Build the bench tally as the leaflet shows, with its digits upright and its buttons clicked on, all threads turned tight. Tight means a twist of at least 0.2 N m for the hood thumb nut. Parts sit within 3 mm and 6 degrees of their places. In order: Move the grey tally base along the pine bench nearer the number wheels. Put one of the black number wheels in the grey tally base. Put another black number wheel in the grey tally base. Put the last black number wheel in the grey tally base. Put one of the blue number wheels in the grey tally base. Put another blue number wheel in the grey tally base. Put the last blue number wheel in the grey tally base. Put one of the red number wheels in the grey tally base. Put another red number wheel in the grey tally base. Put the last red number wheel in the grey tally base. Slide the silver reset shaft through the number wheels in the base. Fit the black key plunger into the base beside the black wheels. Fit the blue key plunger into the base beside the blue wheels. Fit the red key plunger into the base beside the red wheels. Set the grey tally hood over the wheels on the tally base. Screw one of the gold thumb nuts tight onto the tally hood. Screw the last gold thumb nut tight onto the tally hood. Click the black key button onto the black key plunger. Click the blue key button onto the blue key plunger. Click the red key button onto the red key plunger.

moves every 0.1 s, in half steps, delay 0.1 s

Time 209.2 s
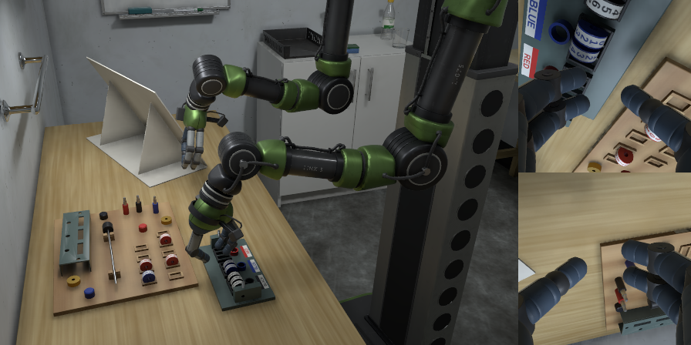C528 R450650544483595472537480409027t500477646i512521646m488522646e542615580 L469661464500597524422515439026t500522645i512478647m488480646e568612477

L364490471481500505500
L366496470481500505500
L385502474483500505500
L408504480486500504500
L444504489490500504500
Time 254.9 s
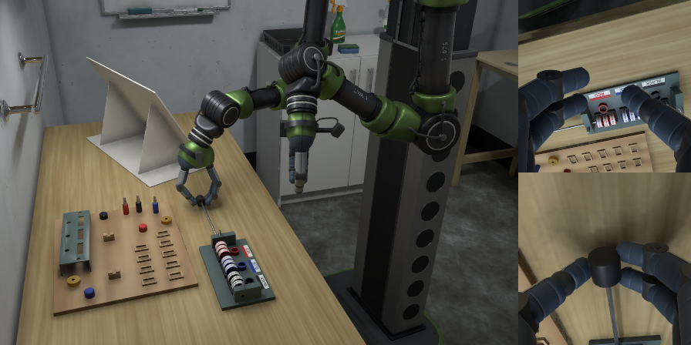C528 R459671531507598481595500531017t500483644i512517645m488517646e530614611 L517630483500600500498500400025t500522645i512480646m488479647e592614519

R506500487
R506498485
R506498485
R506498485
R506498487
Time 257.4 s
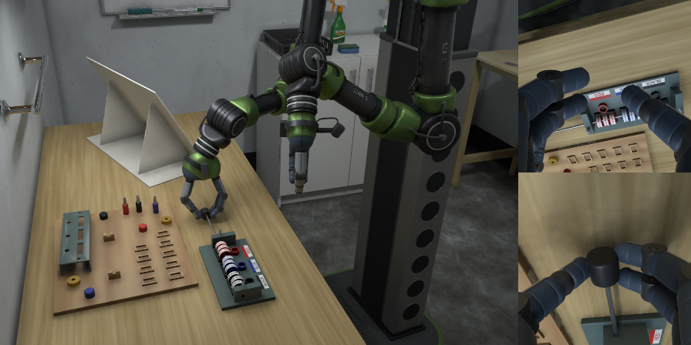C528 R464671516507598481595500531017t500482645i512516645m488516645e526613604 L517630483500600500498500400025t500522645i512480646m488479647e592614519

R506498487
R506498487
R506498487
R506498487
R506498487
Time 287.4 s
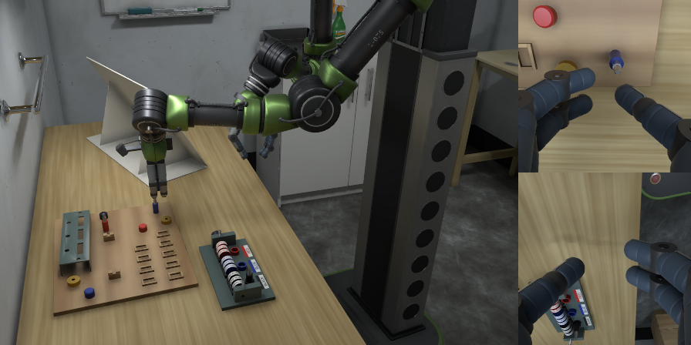C528 R493640538506598481596500530031t500476646i512523647m488524647e540614628 L434657523501600499478501598016t500517646i512484647m488484646e523596512

L494500511502502502500
hold
hold
hold
L502518498
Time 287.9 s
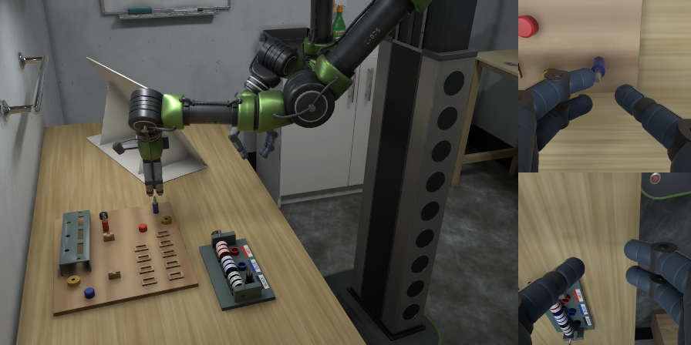C528 R493640538506598481596500530031t500476646i512523647m488524647e541614628 L433657524500600500479500598016t500517646i512484647m488484646e522595512

L503538495
L503554495
L504556497
L502540498
L502522500
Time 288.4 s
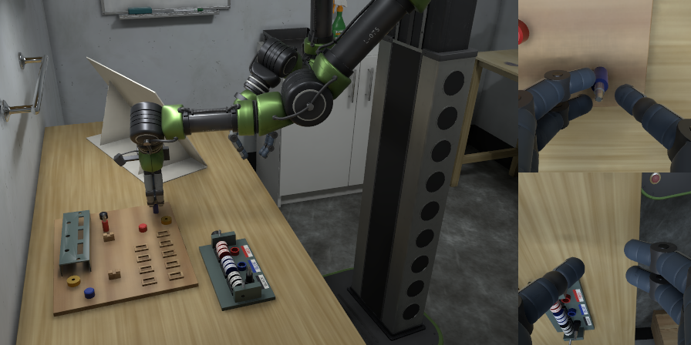C528 R493640538506598481596500530031t500476646i512523647m488524647e540614628 L433666523500600500479500598016t500517646i512484647m488484646e521594512

hold
Lt500496500i500505500m500503500
Lt500495500i500506500m500504500
Lt500495500i500506500
L502500500t500495500i500506499m500504500
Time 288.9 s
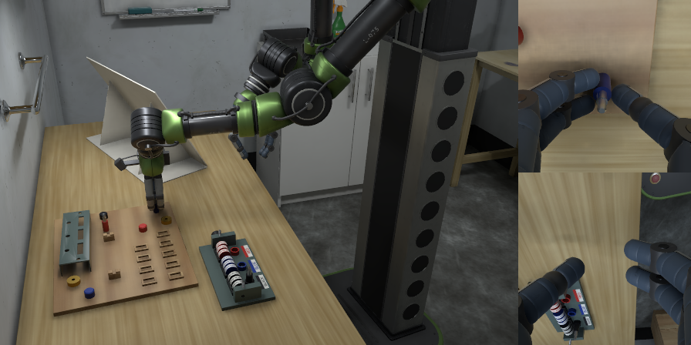C528 R493640538506598481596500530031t500476646i512523647m488524647e540614628 L433667523500600500479500598008t500513646i512489647m488487646e521594512

Lt500499500i500501499m500504500
Lm500504500
Lt500501499m500505500
Lm500505500
Lm500505500
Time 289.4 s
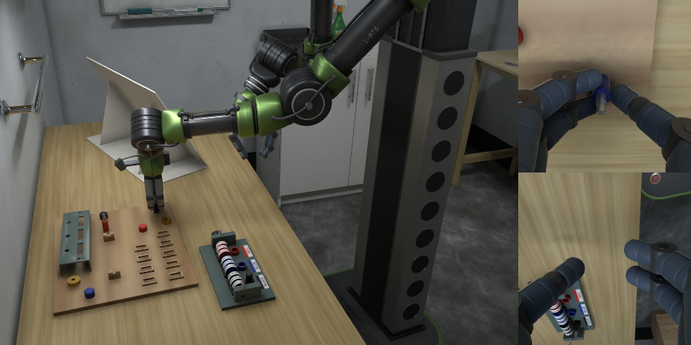C528 R493640538506598481596500530031t500476646i512523647m488524647e540614628 L433668523500600500479500598006t500513645i512489646m488491647e521594512

Lt500497499i500501500m500501499
Lt500494498i500503499m500503498
Lt500491497i500506498m500505497
Lm500507497
Lt500495498i500505498m500504498
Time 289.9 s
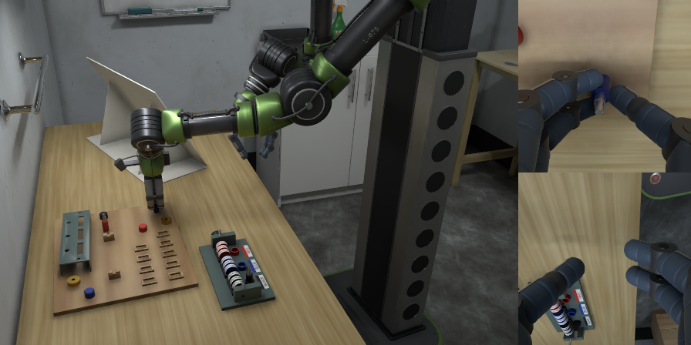C528 R493640538506598481596500530031t500476646i512523647m488524647e540614628 L433668523500600500479500598003t500511645i512490646m488492646e521594512

hold
hold
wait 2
L504494499
L511480492498498502500
L523462480499494504500
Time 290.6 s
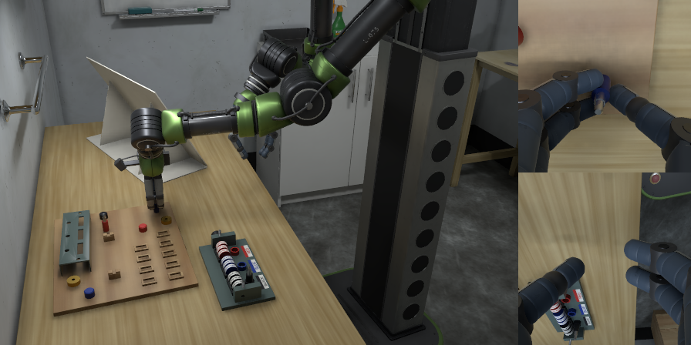C528 R493640538506598481596500530031t500476646i512523647m488524647e540614628 L433667523500600500479500598003t500511645i512490646m488492646e522595512

L546442460497486509500
L569432440498480511500
L591438422498476512500
L603450410496474513500t500494498i500506498m500505498
L608468403496472513500i500506497
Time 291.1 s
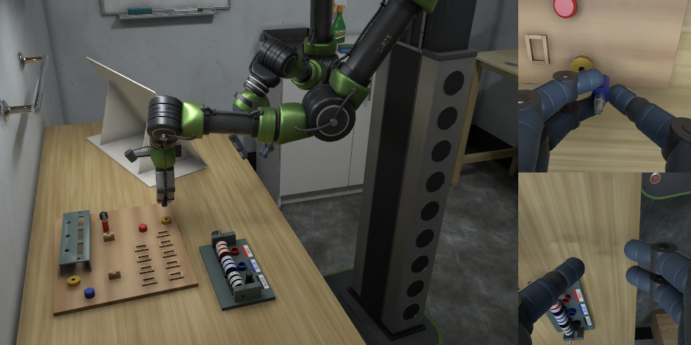C528 R493640538506598481596500530031t500476646i512523647m488524647e541614628 L443657513493600498469499595003t500511645i512490646m488492646e541606510

L609484401496472513500t500493497i500507497m500506498
L611494401496472511500
L611498401496474511500
L611502401496474511500
L609506401496474513500
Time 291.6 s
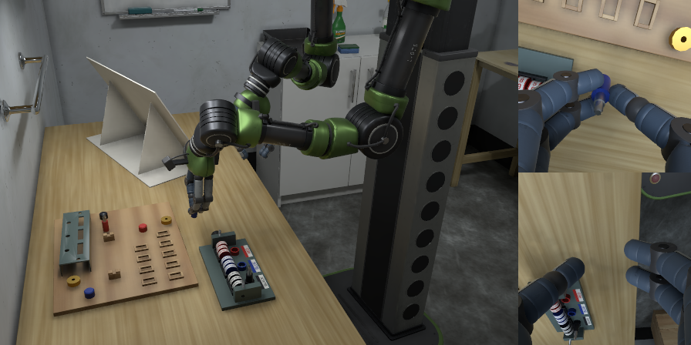C528 R493640538506598481596500530031t500476646i512523647m488524647e540614628 L463654495486599495453498588002t500511645i512491646m488493646e560612509

L608516403496474513500
L604524408496474513500
L589528423496478511500
L569526440495482507500
L544520462497488505500
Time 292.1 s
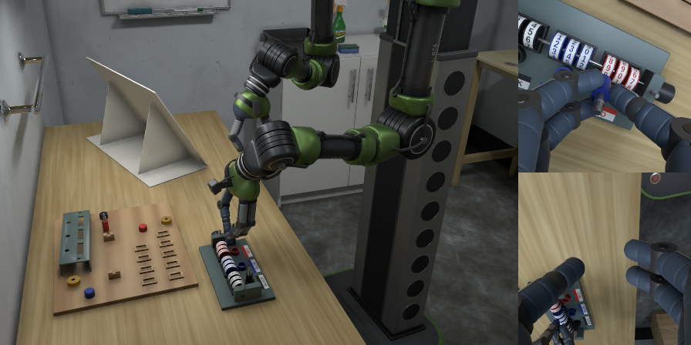C528 R493640538506598481596500530031t500476646i512523647m488524647e540614628 L485658474478597489438494578002t500511645i512491646m488493646e580615516

L525512480t500496499i500505499m500503499
hold
L506502497498498500500i500505498
L504500499
hold
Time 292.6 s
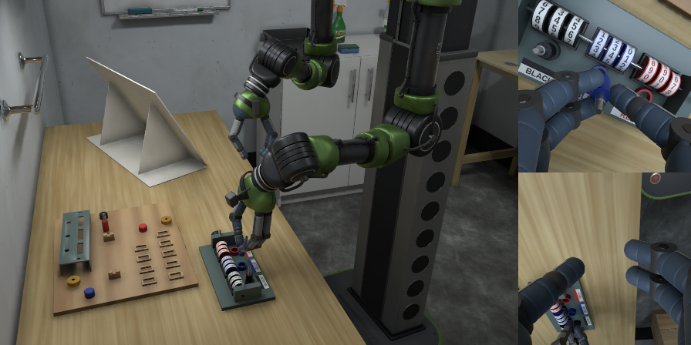C528 R493640538506598481596500530031t500476646i512523647m488524647e540614628 L489660470477597487434494575003t500511645i512491646m488492647e581615517

hold
hold
L502500500500500502500
L502502498501502504500
hold
L502502500
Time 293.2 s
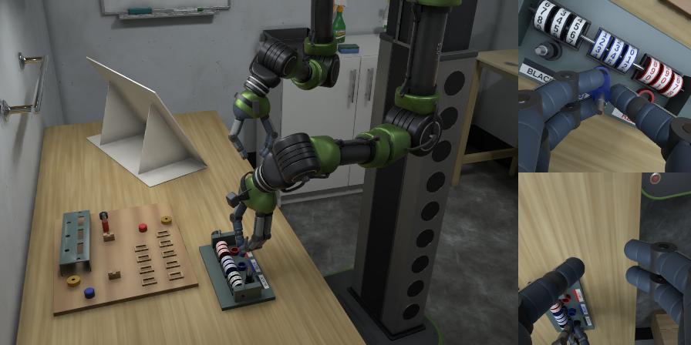C528 R493640538506598481596500530031t500476646i512523647m488524647e540614628 L489660470476596487435494575003t500511645i512491646m488492647e582615518

hold
hold
hold
L500508502
L498516500
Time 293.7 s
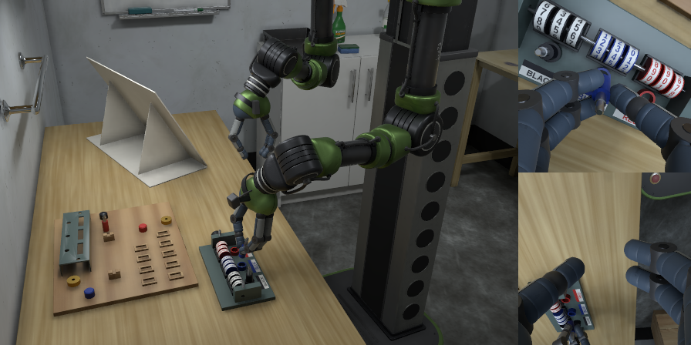C528 R493640538506598481596500530031t500476646i512523647m488524647e540614628 L489661470475596487435493576003t500511645i512491646m488492647e582615518

L498522500
L498520500
L500516502
L502514502
L505510503
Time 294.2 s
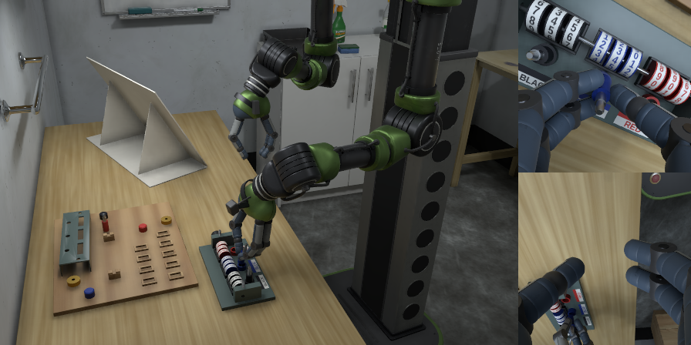C528 R493640538506598481596500530031t500476646i512523647m488524647e540614628 L489665470475596487435493576003t500511645i512491646m488492647e581615517

L507506503
L502502502504500489500
L498500500509500478500
L491500497511500468500
L489504496512500464500
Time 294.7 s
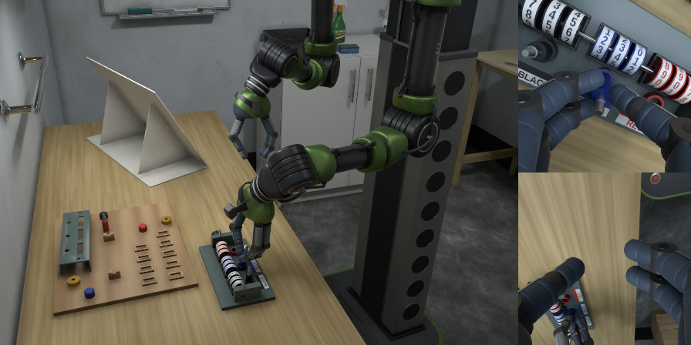C528 R493640538506598481596500530031t500476646i512523647m488524647e540614628 L489666470484598491434497575003t500511645i512491646m488492647e578615514

L489506496511500468500
L491506497508500474500
L496506499
L498506500503500491500
hold
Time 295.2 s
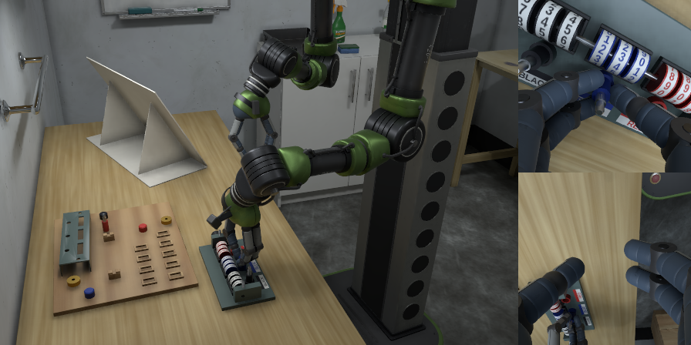C528 R493640538506598481596500530031t500476646i512523647m488524647e540614628 L488668469501600496435503575003t500511645i512491646m488492647e569614508

L500502502
hold
hold
Lt500497499i500502499m500501500
Lt500501500i500501500m500501500
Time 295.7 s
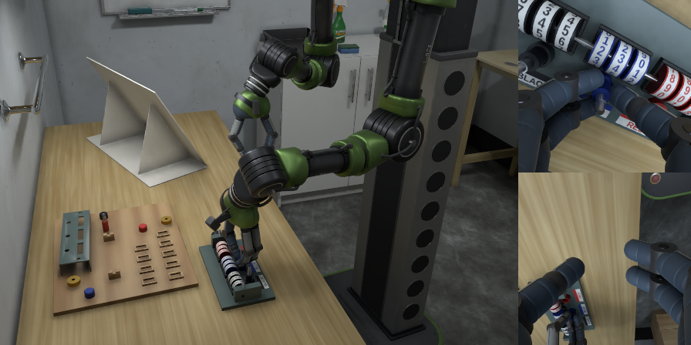C528 R493640538506598481596500530031t500476646i512523647m488524647e540614628 L487668469501600496435504575003t500511645i512490646m488492647e569614508

L502500500t500502500i500499500m500498500
Lt500503500i500497500m500497500
Lt500503500i500496500m500496500
hold
Lt500501500
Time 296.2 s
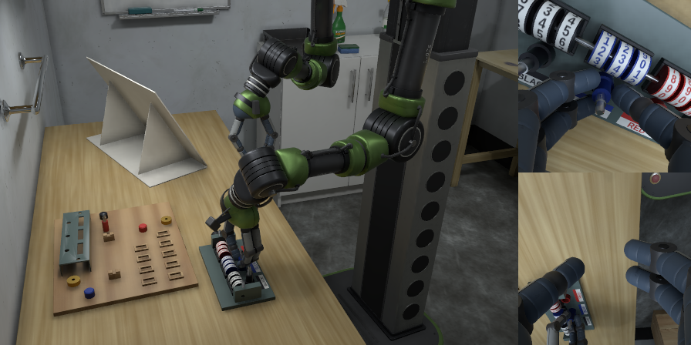C528 R493640538506598481596500530031t500476646i512523647m488524647e540614628 L487668469501600496435504575010t500515645i512487646m488489647e569614508

L502498502m500497500
Lt500502500i500498500m500496500
L504496499
L504494499t500502500i500497500m500497500
L504492497m500498500
Lt500501500
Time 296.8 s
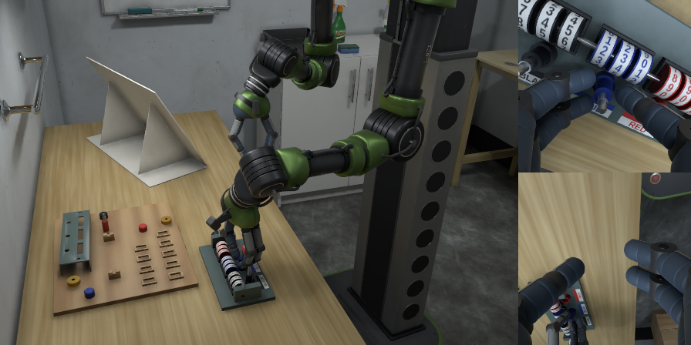C528 R493640538506598481596500530031t500476646i512523647m488524647e540614628 L488668469501600496435504575017t500517645i512484646m488484647e569614508

L502494500
hold
hold
hold
R492498501489516494500t500505500i500496500m500495500 L500488502
R482496501480532487500t500506500i500495500 L500474502
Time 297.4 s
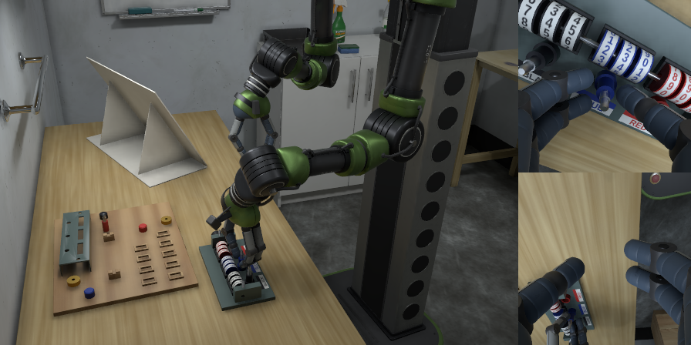C528 R493640538506598480596500529031t500476646i512523647m488524647e541614628 L488667469501600496434504575018t500518645i512483646m488483647e569614508

R476494500470546481500t500506500i500495500m500494500 L501460504
R473494498468552479500t500501500i500499500m500499500 L500452502
R473494498466552479500t500507497i500495498m500494498 L497446492
R471496499466552479500t500501500i500497500m500497500 L492444479500496500500
R471496497468552479500t500506498i500496499m500496499 L482446450502492502500
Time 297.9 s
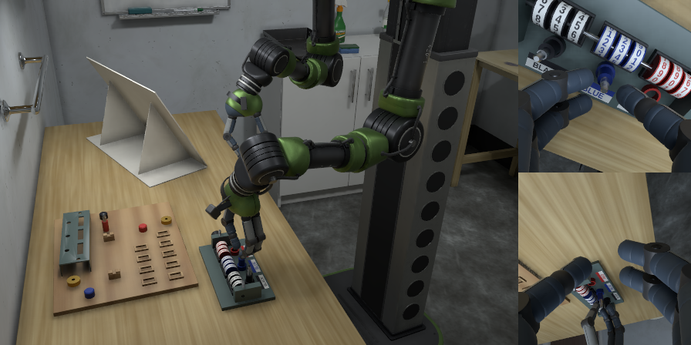C528 R488639537509592462600491503019t500482645i512518646m488518647e543613630 L488660469501600496434504575018t500518645i512483646m488483647e568614508

R471496497468552479500t500509497i500493498m500493498 L471452422504488501500
R471498497468550479500t500499501i500500501m500500501 L461468397504484501500
R473498496468550479500t500495502i500502501m500502501 L457484387504484501500
R473500496470550481500 L463496399504486501500
R471498497470550479500 L471502420502488502500
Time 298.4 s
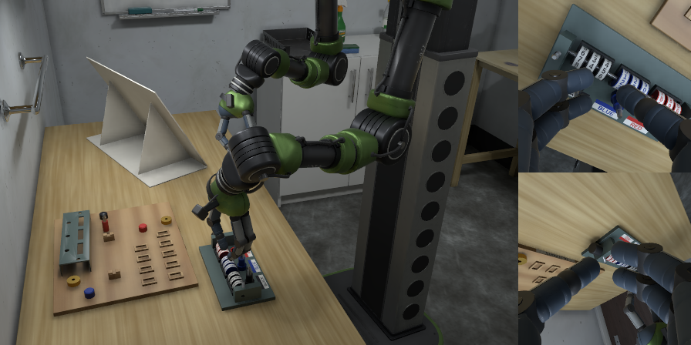C528 R482638536503578438591472469013t500485645i512515646m488515646e547613632 L481652451501600499428501569018t500518645i512483646m488483647e556609495

R465500496461562474500 L481502448
R456502493452574467500
R448504492447582462500
R446504491445586458500
R444506491445586458500
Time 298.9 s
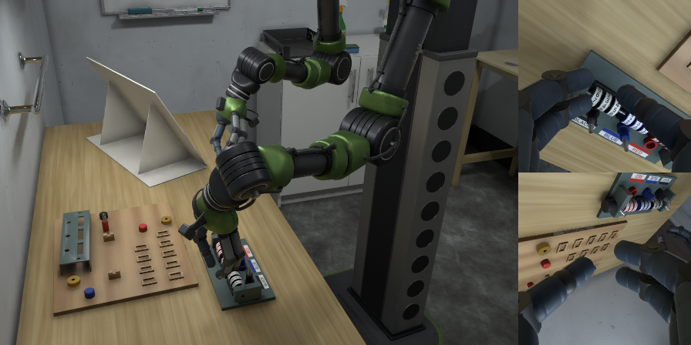C528 R473638533484558420561442446016t500483645i512516646m488516647e549612632 L478653443500600500425500566018t500518645i512483646m488483647e553607490

R443508489445586458500
R443508487445584458500
R445510487445584458500
R445510487445582458500
R445508487444582456500
